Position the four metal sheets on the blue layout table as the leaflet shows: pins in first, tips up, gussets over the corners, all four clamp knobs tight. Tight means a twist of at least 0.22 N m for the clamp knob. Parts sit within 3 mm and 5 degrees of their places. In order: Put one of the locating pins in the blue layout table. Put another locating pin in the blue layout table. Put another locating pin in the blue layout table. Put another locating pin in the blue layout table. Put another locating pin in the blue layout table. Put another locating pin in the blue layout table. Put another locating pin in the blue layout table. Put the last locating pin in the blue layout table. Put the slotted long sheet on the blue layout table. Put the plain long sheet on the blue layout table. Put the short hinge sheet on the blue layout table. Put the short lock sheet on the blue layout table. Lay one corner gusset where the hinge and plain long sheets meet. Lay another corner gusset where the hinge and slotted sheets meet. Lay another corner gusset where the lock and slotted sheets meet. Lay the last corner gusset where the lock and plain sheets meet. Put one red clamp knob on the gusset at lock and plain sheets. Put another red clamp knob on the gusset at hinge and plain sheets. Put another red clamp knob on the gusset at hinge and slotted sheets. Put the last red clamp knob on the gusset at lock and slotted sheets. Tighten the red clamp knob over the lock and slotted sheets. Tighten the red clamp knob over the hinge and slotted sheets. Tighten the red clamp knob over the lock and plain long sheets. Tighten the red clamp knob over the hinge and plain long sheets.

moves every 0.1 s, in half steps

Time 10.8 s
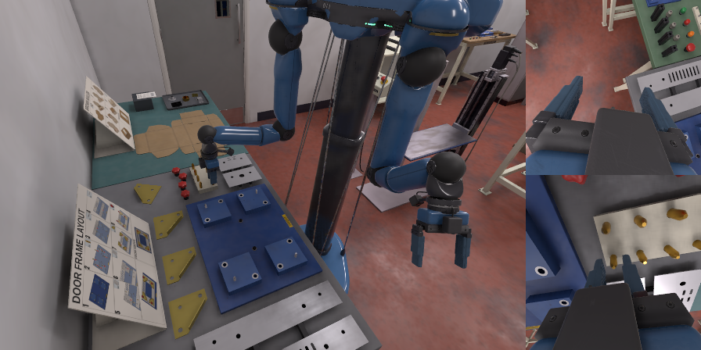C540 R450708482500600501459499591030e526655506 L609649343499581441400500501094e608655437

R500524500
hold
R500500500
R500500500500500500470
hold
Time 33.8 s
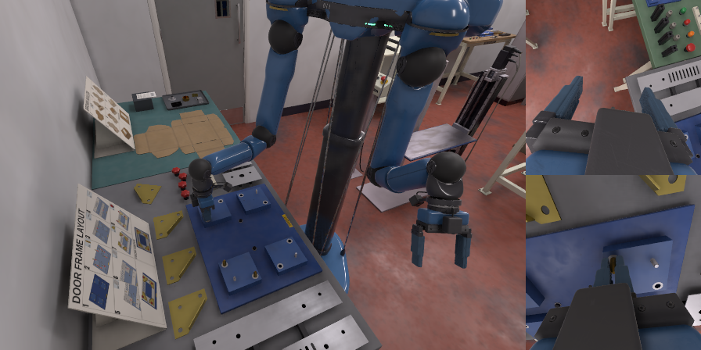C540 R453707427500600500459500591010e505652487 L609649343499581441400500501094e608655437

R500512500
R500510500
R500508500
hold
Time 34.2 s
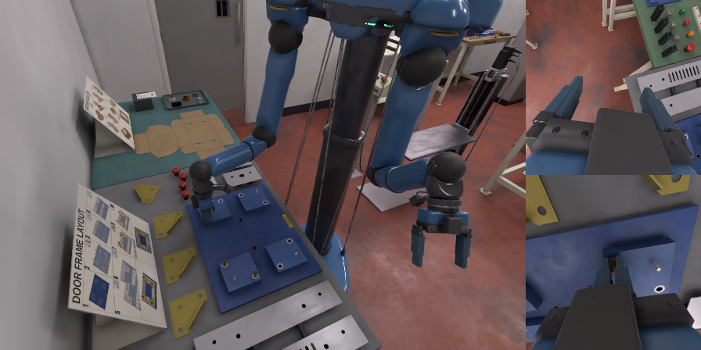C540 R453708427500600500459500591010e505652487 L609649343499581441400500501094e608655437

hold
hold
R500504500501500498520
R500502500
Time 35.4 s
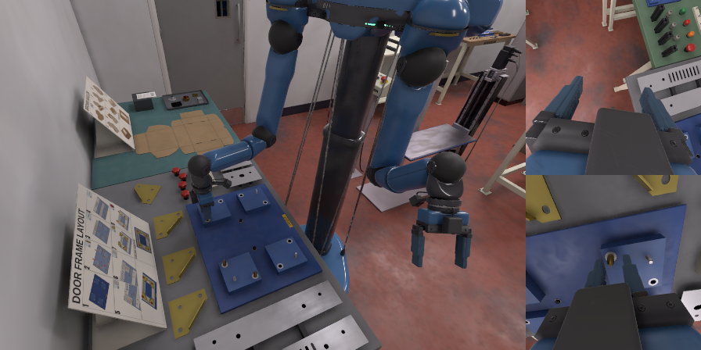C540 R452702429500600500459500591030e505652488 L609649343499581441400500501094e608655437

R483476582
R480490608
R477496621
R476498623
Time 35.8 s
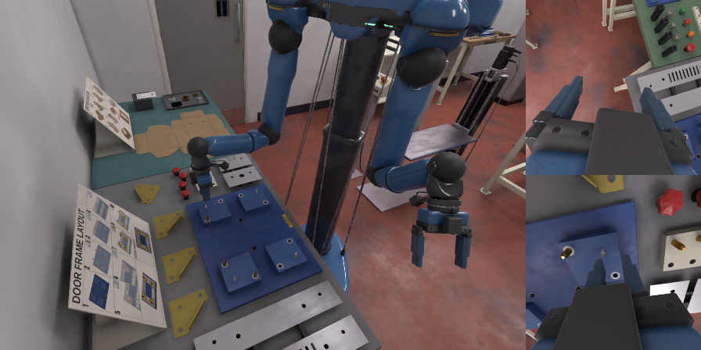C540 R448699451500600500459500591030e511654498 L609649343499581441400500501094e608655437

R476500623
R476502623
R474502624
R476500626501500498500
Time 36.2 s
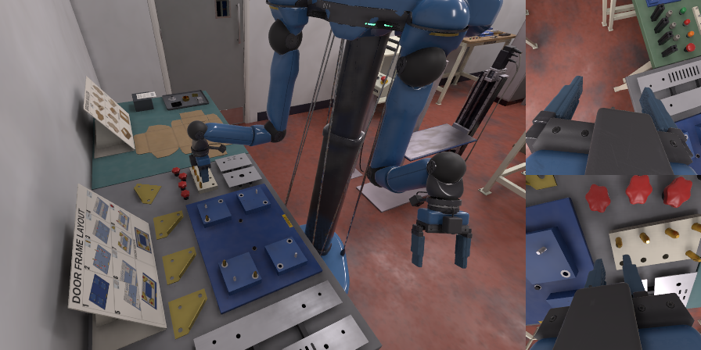C540 R442699478500600499459501591030e517655503 L609649343499581441400500501094e608655437

R476500626
R476502623
R479504610
R483506592
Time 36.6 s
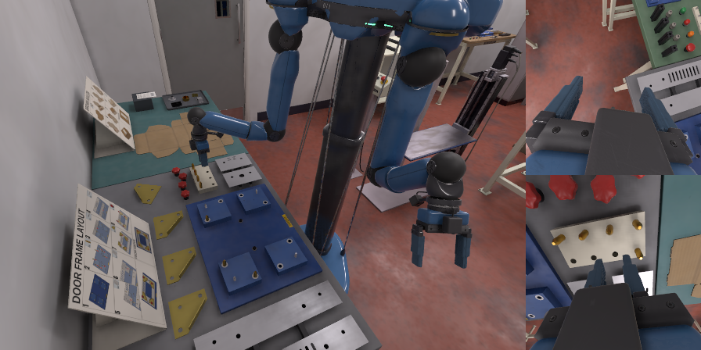C540 R437699504501600499459501591030e515655505 L609649343499581441400500501094e608655437

R486508564
R492510535
R496506515
R499502504
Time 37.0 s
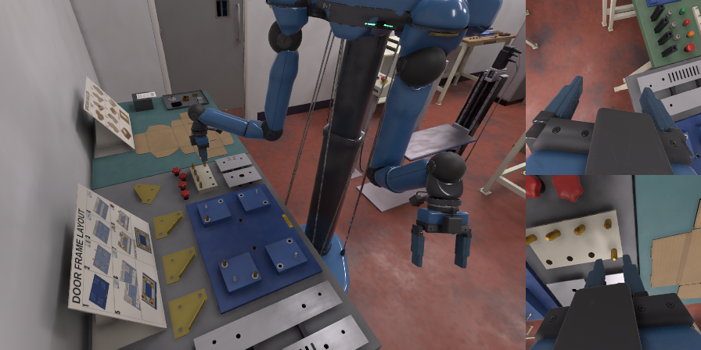C540 R435701514501600500459501591030e513655505 L609649343499581441400500501094e608655437

hold
hold
R499518502
R499536502500500503500
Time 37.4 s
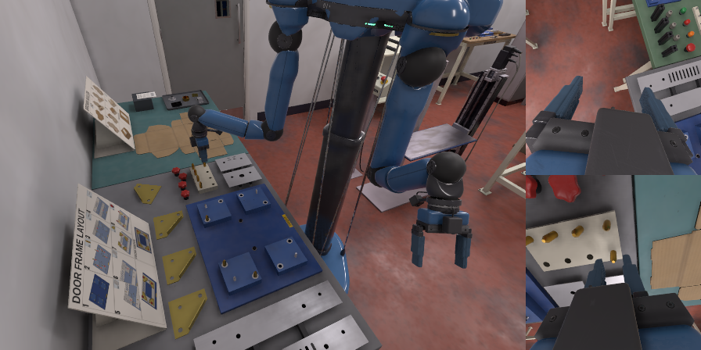C540 R435704514501600500459500591030e513655505 L609649343499581441400500501094e608655437

R500542500
R500538500
R500522500
hold
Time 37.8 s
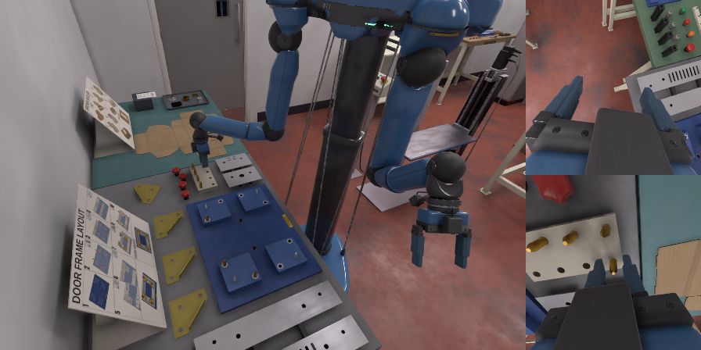C540 R435710514500600500459500591030e515655505 L609649343499581441400500501094e608655437

R500500500
R500500500500500500470
hold
hold
hold
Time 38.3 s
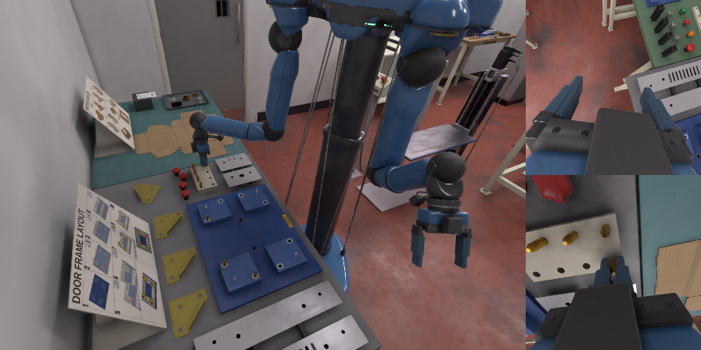C540 R435711514500600500459500591011e515655505 L609649343499581441400500501094e608655437

hold
hold
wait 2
R500480500
R501458498
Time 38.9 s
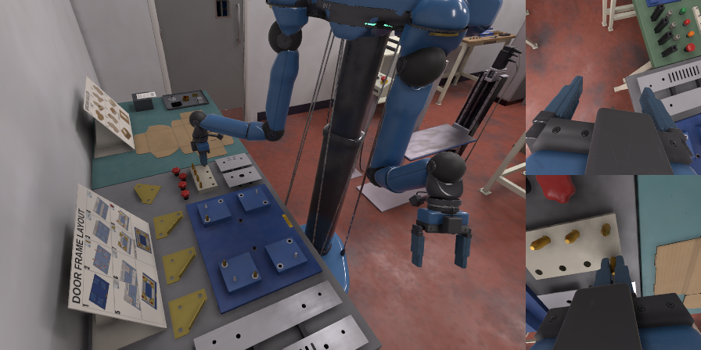C540 R435707514500600500459500591010e515655505 L609649343499581441400500501094e608655437

R506438489
R513428475
R525442445
R538462414
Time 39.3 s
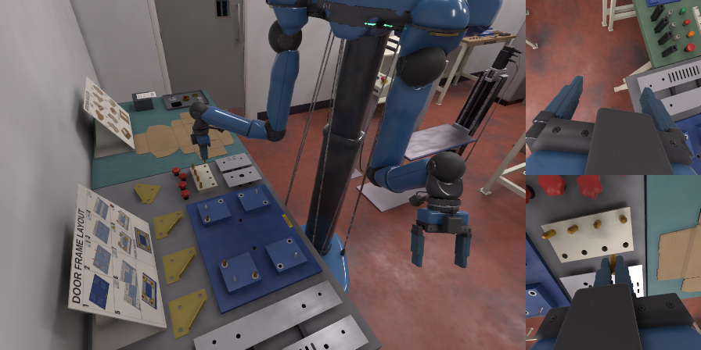C540 R439694505500600501459499591010e516655505 L609649343500581441400500501094e608655437

R547482393
R550496383
R551502379
R551502379
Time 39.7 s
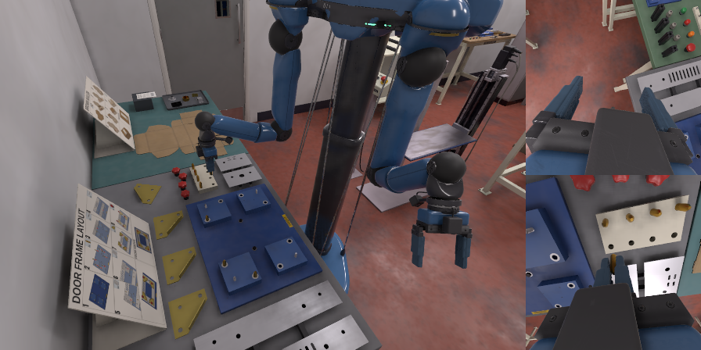C540 R450693479500600501459499591010e523655505 L609649343500581441400500501094e608655437

R553502380
R552504384
R542516402
R531526425
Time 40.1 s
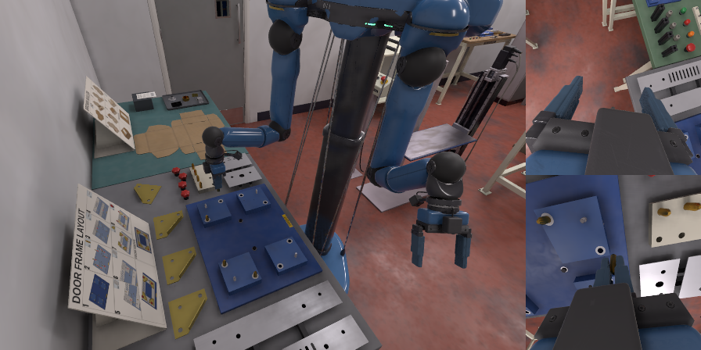C540 R460695456500600501459499591010e521655505 L609649343500581441400500501094e608655437

R519534456
R508536481
R504524495
hold
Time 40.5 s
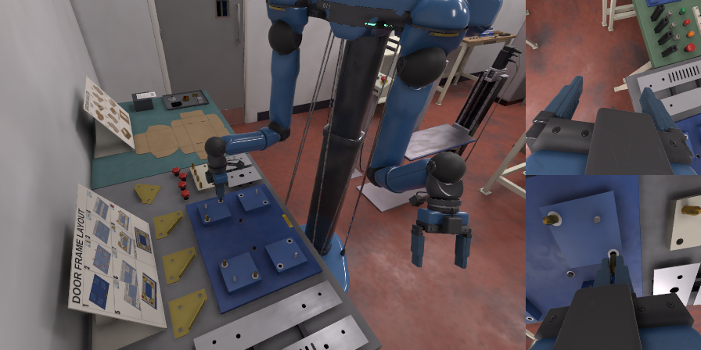C540 R462701452500600500459500591010e521655505 L609649343499581441400500501094e608655437

hold
hold
hold
R498500499
R497500497
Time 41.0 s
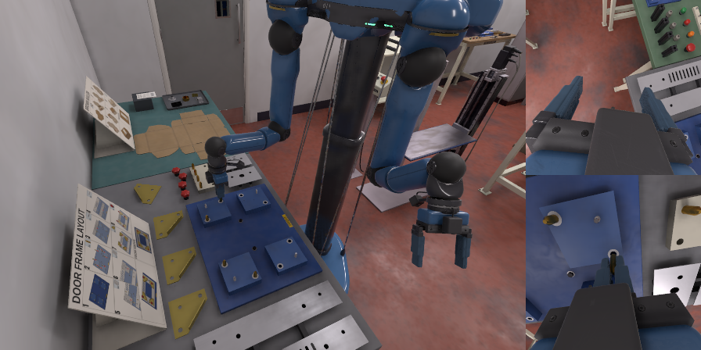C540 R462701452500600500459500591010e521655505 L609649343499581441400500501094e608655437

R498504499
R500508500
R500510500
R500510500
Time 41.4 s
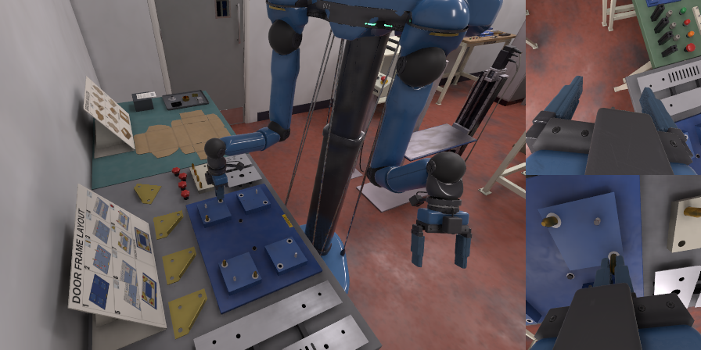C540 R462703452500600500459500591010e521655505 L609649343499581441400500501094e608655437

R500510500
R500512500
R500510500
R500510500
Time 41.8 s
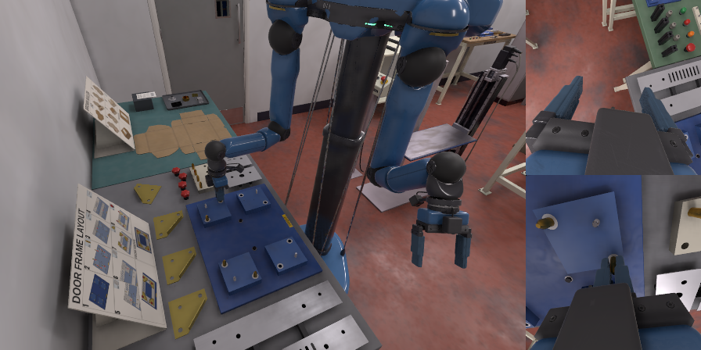C540 R462705452500600500459500591010e521655505 L609649343499581441400500501094e608655437

R500510500
R500510500
R500510500
R500510500
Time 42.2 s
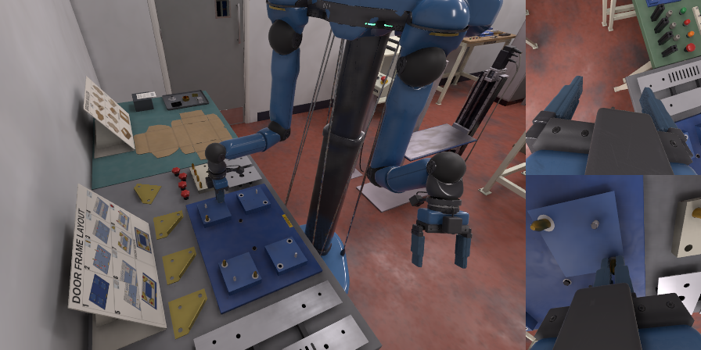C540 R462708452500600500459500591010e521655505 L609649343499581441400500501094e608655437

R500510500
hold
hold
hold
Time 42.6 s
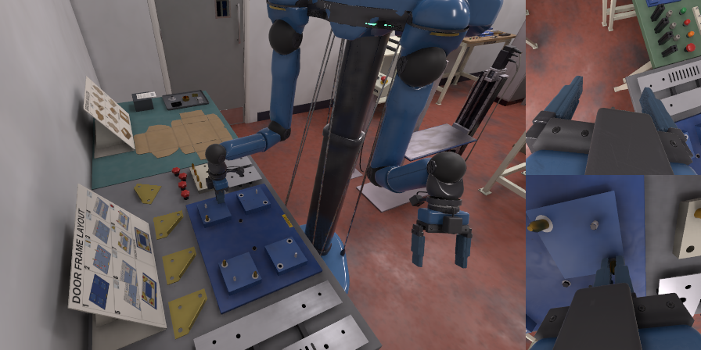C540 R462709452500600500459500591010e521655505 L609649343499581441400500501094e608655437

R500504500500500500520
R500502500
hold
R500500500
hold
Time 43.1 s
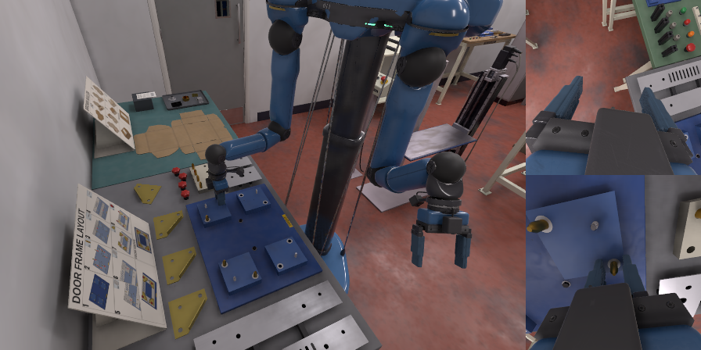C540 R462709452500600500459500591030e521655505 L609649343499581441400500501094e608655437

R500494500
R500480500
R496464505
R481460520
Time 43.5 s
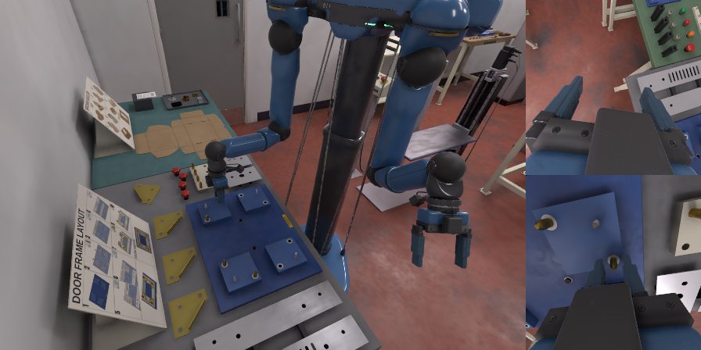C540 R462704452500600500459500591030e521655505 L609649343499581441400500501094e608655437

R461464538
R436476561
R421490580
R422500578
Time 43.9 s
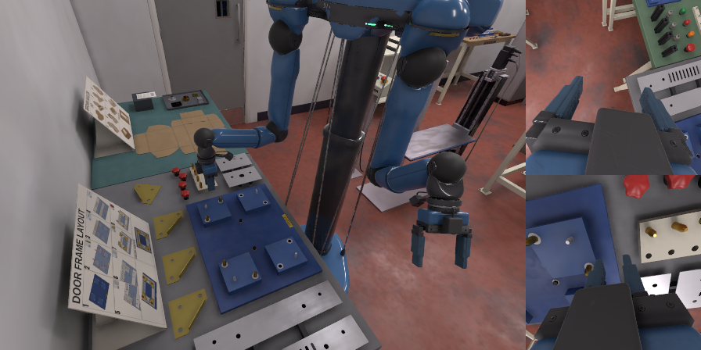C540 R449699465500600500459500591030e517655503 L609649343499581441400500501094e608655437

R434504567
R453508547
R473510527
R488506511
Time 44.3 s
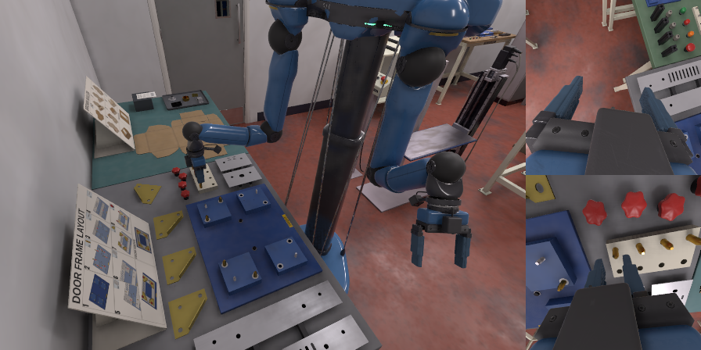C540 R438701476500600500459500591030e512655502 L609649343499581441400500501094e608655437

hold
hold
hold
R502520501
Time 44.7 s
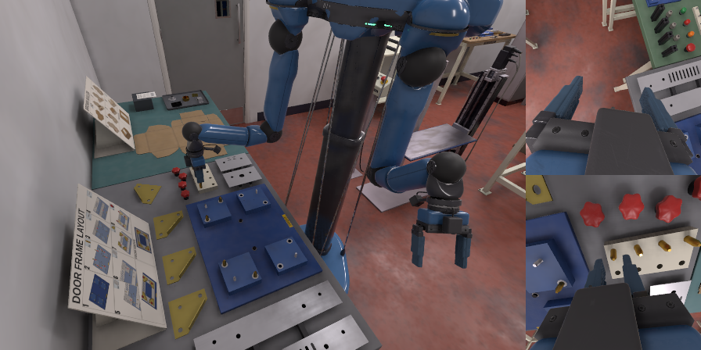C540 R437701476500600500459500591030e512655502 L609649343499581441400500501094e608655437

R502538501
R503542500
R501538498
R500524500
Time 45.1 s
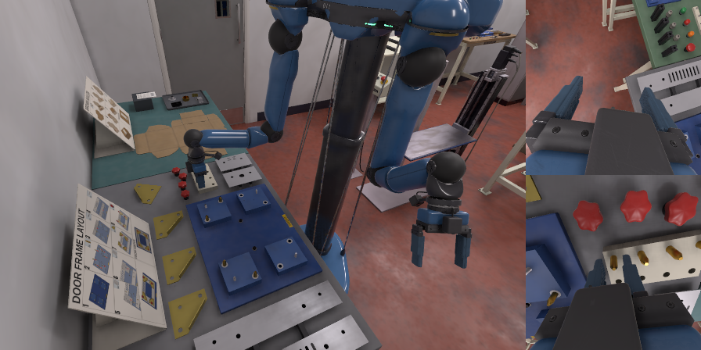C540 R438710476500600500459500591030e513655502 L609649343499581441400500501094e608655437

hold
hold
R500498500500500500470
hold
R500500500
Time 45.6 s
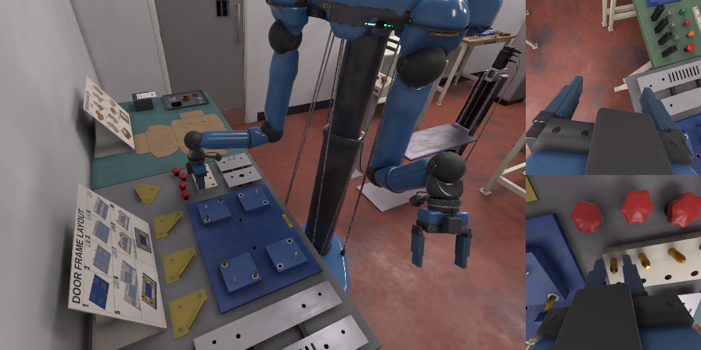C540 R438710476500600500459500591025e513655502 L609649343499581441400500501094e608655437

hold
hold
hold
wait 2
R500482500
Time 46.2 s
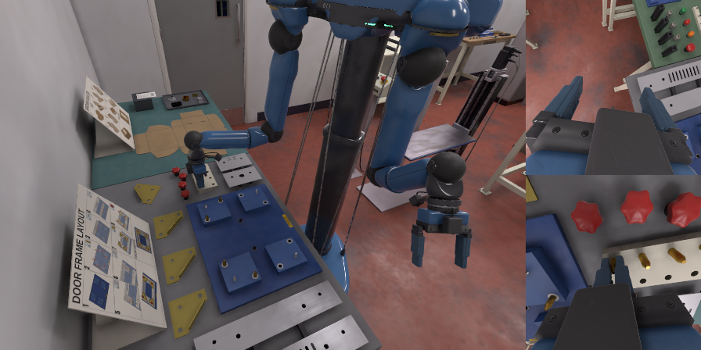C540 R438710476500600500459500591010e513655502 L609649343499581441400500501094e608655437

R501462498
R508440494
R519430487
R541440469
